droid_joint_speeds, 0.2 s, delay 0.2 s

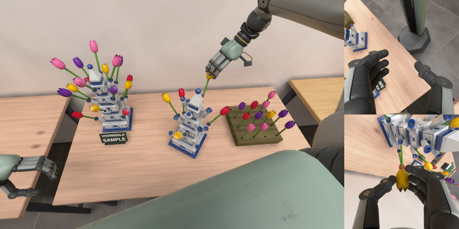R joints 109 60 -115 77 -72 41 -4, 567 -372 384, 2 53 -85, -42 77 48, 24, tips 0 -20 145, 23 16 145, 0 21 147, -23 17 146. L joints 98 78 -111 107 -80 37 53, 344 336 309, -34 -54 -77, -49 80 -34, 55, tips 0 37 145, 23 -36 147, 0 -36 147, -23 -36 147. Torso joints 854. Base. Head -19 55. Camera 122 -24 829, 53 -18 -82, -32 -95 0

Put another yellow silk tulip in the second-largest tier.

[-0.16, 0.14, 0.08, 0.13, 0.18, -0.05, 0.08, 0.92, 0.000, 0.000, 0.000, 0.000, 0.000, 0.000, 0.000, 0.000, 0.000, 0.000, 0.000, 0.000, 0.00, 0.00, 0.00, 0.01, 0.00, 0.00, 0.01, 0.56, 0.000, 0.000, 0.000, 0.000, 0.000, 0.000, 0.000, 0.000, 0.000, 0.000, 0.000, 0.000, 0.000, 0.000, 0.000, 0.00, 0.00, 0.00]
